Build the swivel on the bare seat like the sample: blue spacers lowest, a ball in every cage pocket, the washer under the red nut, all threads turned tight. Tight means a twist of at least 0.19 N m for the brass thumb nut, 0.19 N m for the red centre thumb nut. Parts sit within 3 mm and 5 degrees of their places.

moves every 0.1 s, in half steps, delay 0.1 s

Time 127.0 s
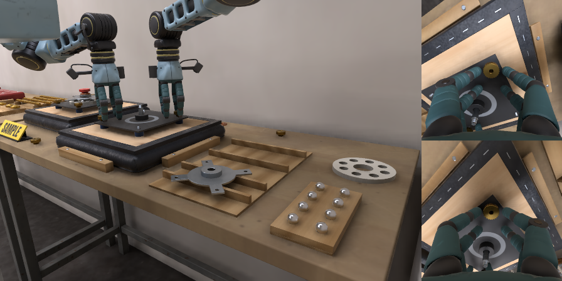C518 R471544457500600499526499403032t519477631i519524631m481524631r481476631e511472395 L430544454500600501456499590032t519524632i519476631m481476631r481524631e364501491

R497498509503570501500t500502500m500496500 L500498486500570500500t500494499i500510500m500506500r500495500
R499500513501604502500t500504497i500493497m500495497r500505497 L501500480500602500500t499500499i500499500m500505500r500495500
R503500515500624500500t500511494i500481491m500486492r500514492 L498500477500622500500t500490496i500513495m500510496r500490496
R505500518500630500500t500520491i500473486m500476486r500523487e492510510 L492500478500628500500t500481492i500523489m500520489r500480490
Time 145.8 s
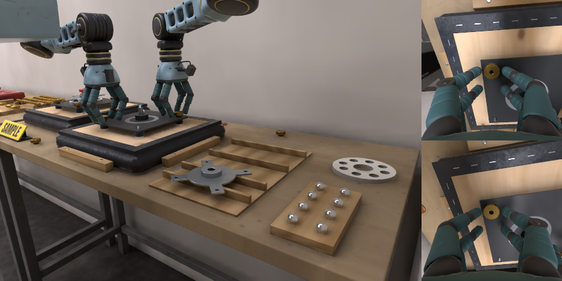C518 R472544462500600500431500427033t518476631i519525631m481524631r481476631e510475397 L429544449500600500565500576033t519524631i519475631m481476631r481524631e369493496

hold
hold
Rt500505500i500495500m500495500r500505500 Lt500494500i500506500m500506500r500494500
Rt500511500i500489500m500489500r500511500 Lt500488500i500512500m500512500r500488500
Rt500511500i500489500r500511500 Lt500488500i500512500m500512500r500488500
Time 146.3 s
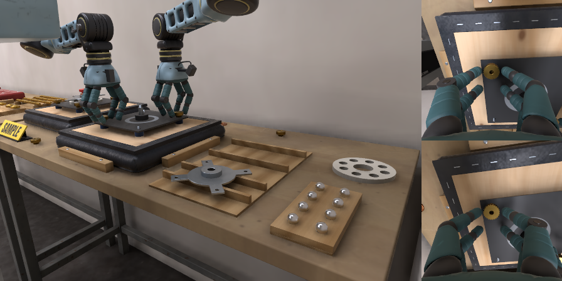C518 R472544462500600500432500427029t518478631i519523631m481522631r481478631e510475397 L429544449499600500564500577028t519522631i519478631m481478631r481522631e369493496

Rt500503500i500497500m500498500r500503500 Lt500497499i500505499m500504499r500496499
Rt501506497i500490496m500493497r500508497 Lt500492496i500515494m500511495r500489495
Rt501513493i500478489m500483491r500517491 Lt500485492i500526487m500520489r500480489
R499500498500502500500t500518491i500472485m500476487r500524487 L499500498500502500500t500481491i500530484m500524487r500476487
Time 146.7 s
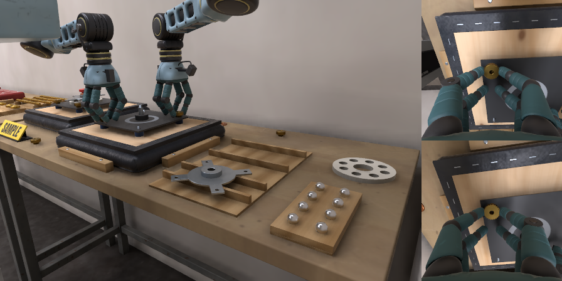C518 R472544462500600500432500427020t519482631i519518631m481511628r481490629e510475397 L429544449499600500564500577018t519517631i519482631m481493628r481508627e369493496

R500498500502516499500i500473486r500518489 L498498497502514499500m500517490r500483490
R504498502502536499500t500520492i500471486m500484492r500516492 L494498495502534499500t500480491i500531484m500517491r500483491
R509496506502574499500 L490498492502570499500
R515496507500608500500e499506498 L483500490500604500500
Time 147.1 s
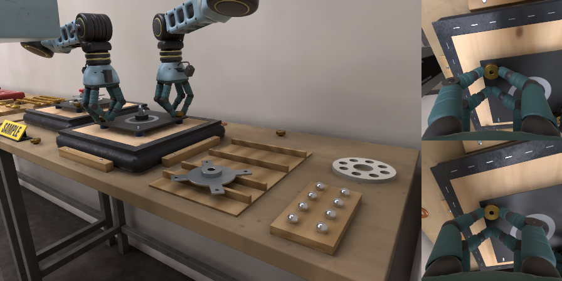C518 R473544462500600500422500437018t518483630i519517630m481505626r481495626e510476396 L428544448500600501574500567018t519516630i519483631m481495627r481505627e369492496

R518498505500630500500m500484491r500516491e499508496 L480500492500624500500
R520498501500638500500e502508492 L477500494500630500500
R521498495500640500500e502512489 L477500499500630500500
R520498491500640500500e503514483 L478500503500630500500
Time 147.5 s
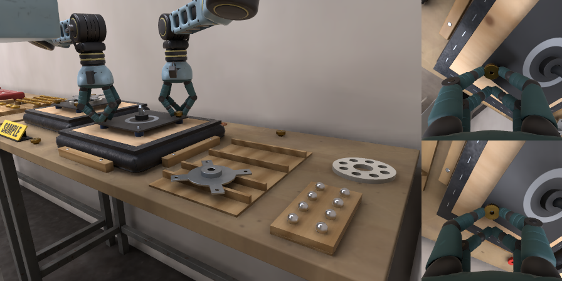C518 R476544463500600500401500513018t519483630i519518631m481505627r481495627e510477395 L425544447501600501600499497018t519516630i519483631m481495627r481505627e369487499

R517498486500640500500e504514481 L478500508500630500500
R513498484500636500500e504512481 L481498511502626499500
R509498484500614500500i500470485 L484500511502608499500
R505498487500590500500 L488500511501588502500
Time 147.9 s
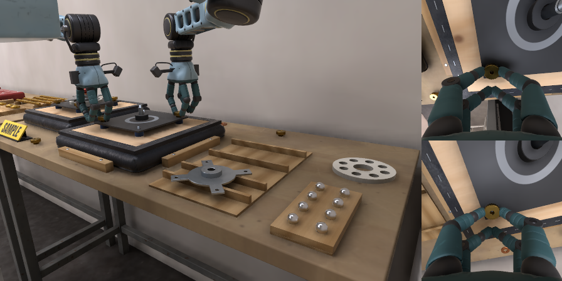C518 R479544461500600500446500584018t519484630i519518631m481505627r481495627e510480392 L422544448501600500567500426018t519517630i519483631m481495627r481505627e368480502

R504498488500576500500 L491498511501574502500
R502498489500570500500 L492498510500568500500
R499498488500568500500 L494500512500568500500
R499498488500564500500 L495500511500564500500
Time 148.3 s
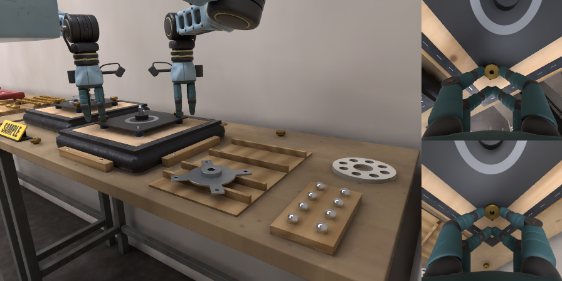C518 R480544459500600501497499600018t519483630i519518631m481505627r481495627e511482389 L421544451501600500519500402018t520517630i519483631m481495627r481505627e367475503

R499498491500544500500 L496498508500544500500
R499498496499522498500
hold
hold
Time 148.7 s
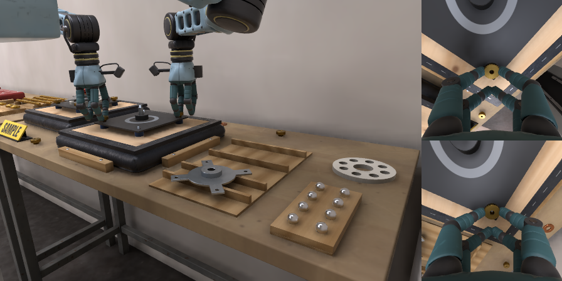C518 R480544458501600500516500599018t518483630i519518631m481505627r481495627e511483388 L420544452501600500500500400018t520517630i519483631m481495627r481505627e367473504

R500498500500500500500
R500498500500502500500t500522490i501465480m500480487r500520487 L498500501500502500500t499477489i501535479m500521486r500479486
R501498497500516500500t500526487i501460474m500475482r500525482 L498500504500520500500t499473486i501540474m500526481r500474481
R499498496500530500500t500527486i501459473m500474481r500526481 L497498509500540500500t499472485i501541472m500527480r500473480
R498498494500540500500i501459473 L498498511500554500500i501541472
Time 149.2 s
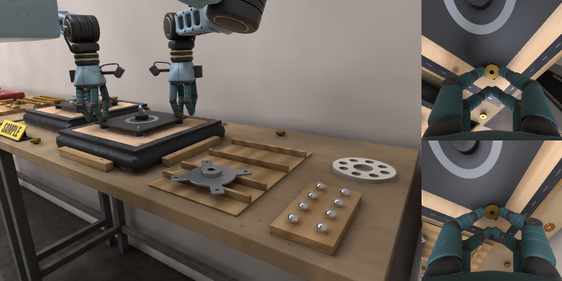C518 R480544457500600500519500598018t518483630i519518631m481505626r481495627e511483388 L420544452501600500496500400017t520516630i519483631m481495627r481505627e367473504

R498498494500544500500i501460473e501502497 L501498512500560500500i501541472
R498498494500544500500 L501498512500562500500
R498498494500544500500 L501498512500560500500
R497498492500544500500 L502498510500560500500e506480501
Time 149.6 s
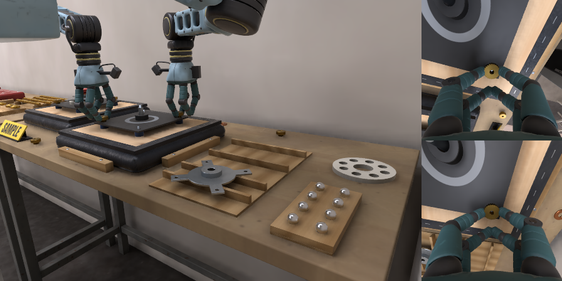C518 R480544456500600500544500590018t517483630i519518631m481505626r481495627e511484387 L421544453501600499460500408017t520517630i519483631m481495627r481505627e366470504

R494498495500544500500 L504498509500560500500e508478502
R491496497500544500500 L504498509500562500500
R489496498500540500500 L504498509500558500500
R490498500500528500500 L502498506500540500500
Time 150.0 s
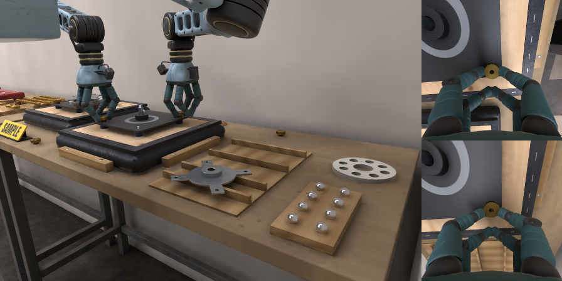C518 R480544455500600500567500575016t517484630i519516630m481505626r481495627e511485386 L422544455500600499429500429017t520517630i519483631m481495627r481505627e368467505

R492498503 L501500504t498472485i501541472
Li501541472
Li502541472
Li502541472
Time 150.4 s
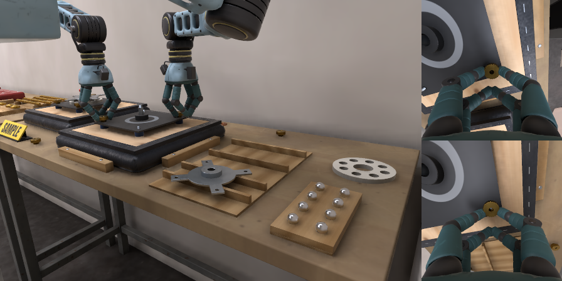C518 R479544454501600499575500566016t517484630i519516630m481505626r481495627e510486385 L422544455500600499418499443017t520517630i519483631m481495627r481505627e368466505

R493496505501504502500 Lt499478490i501533481m500521486r500479486
R489496505501522502500 Lt500492497i501512495m500508496r500492496
R486498505500544500500 Lt500501500i500499500m500499500r500501500
R483498504500558500500e496504505 Lt500503500i500497500m500497500r500503500
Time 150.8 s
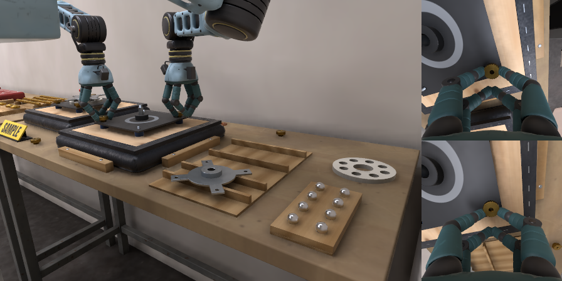C518 R479544454500600499578500563016t516484630i519515630m481505626r481495627e510486385 L422544455500600499418499443018t520517631i519483631m481495627r481505627e368466505

R484496501500560500500 Lt500505500i500495500m500495500r500505500
R488496504501542502500 Lt499508500i500493500m500487502r500512502
R487496509i500467478 Li500494500m500486503r500514503
Lt499502500i500497500m500487503r500512503
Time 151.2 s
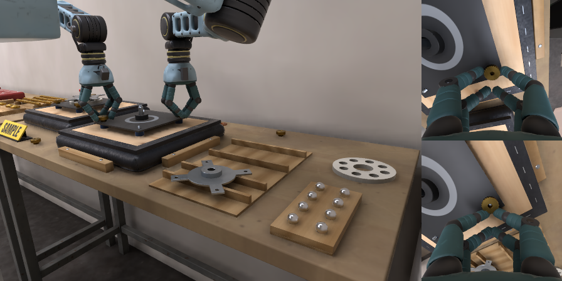C518 R478545452500600498594501534002t516490628i519509627m481505626r481495627e510487385 L423544455500600499418500443028t520523631i519478631m481489628r481511627e368466505

Lr500508502
Lm500495501r500505501
Lr500503501
hold
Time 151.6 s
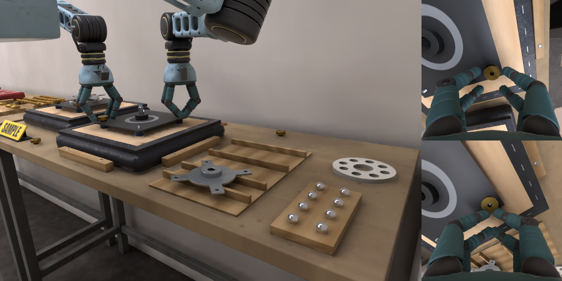C518 R478545452500600498595501531002t516490628i519509628m481505626r481495627e510487385 L423544455500600499418500443034t519525631i519475631m481477630r481523630e368466505

L495500503
L492500506
hold
hold
hold
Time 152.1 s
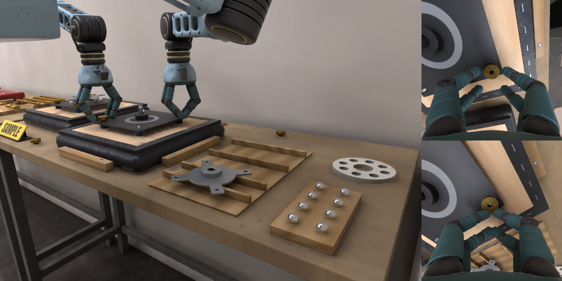C518 R478545452500600498595501531002t516490628i519509628m481505626r481495627e510487385 L422544456500600499418500443034t519525631i519475631m481476631r481524631e367465505

R497500502500500500500
hold
hold
R494496509t502519490i500473481m500472480r500528480
hold
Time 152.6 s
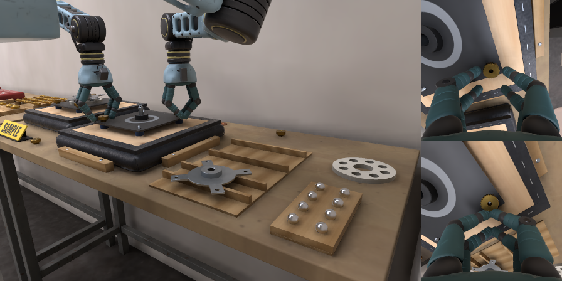C518 R478545452500600498595501530000t517493626i519504626m481505626r481495627e510487384 L422544456500600499418500443034t519525631i519475631m481476631r481524631e367465505

R498500501500500500500
Rt501519489i500473480r500528479
Ri500474480m500472479
Rt501518489i500475480m500473479r500527479
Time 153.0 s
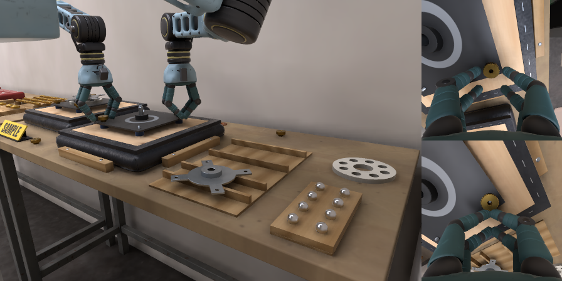C518 R478545451500600497595501530000t518493627i519503626m481505627r481495627e510487384 L422544456500600499418500443034t519525631i519475631m481476631r481524631e367465505

R499500498500500500500i500476480m500474479r500526479
Rt501517489
Rt500516489i500477480m500475479r500525479
Rt500515489i500478480m500476479r500524479
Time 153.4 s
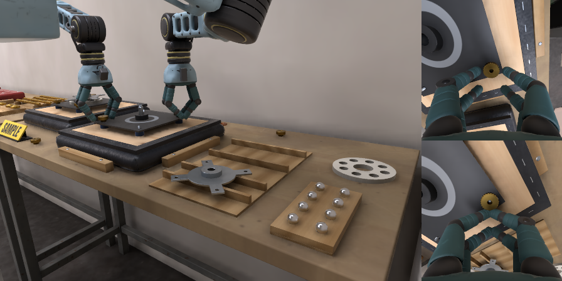C518 R479545451500600497595501530000t518493627i519503626m481505626r481495626e510487383 L422544456500600499418500443034t519525631i519475631m481476631r481524631e368466505

R498498501i500479481m500477480r500523480
Rt501511492i500483485m500481484r500519484
Rt501496500i500500498m500499497r500502497
Rt501479505i500523506m500522505r500479505
Rt500473506i500531507m500530507r500470507
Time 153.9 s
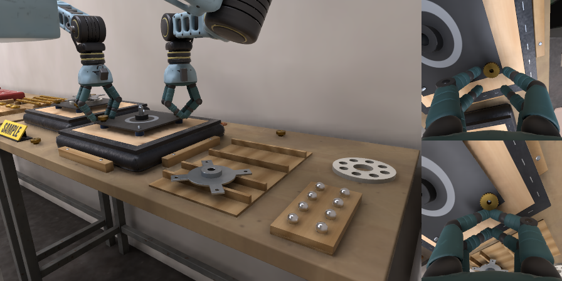C518 R479545451500600497595501530002t518488626i519506624m481508625r481492625e510487383 L422544456500600499418500443034t519525631i519475631m481476631r481524631e368465505

Rt500478505i500527507m500526507r500474507
Rt500491502i500515503m500514503r500486503
Rt500499501i500504501m500503501r500497501
Rt500502500m500499500r500501500
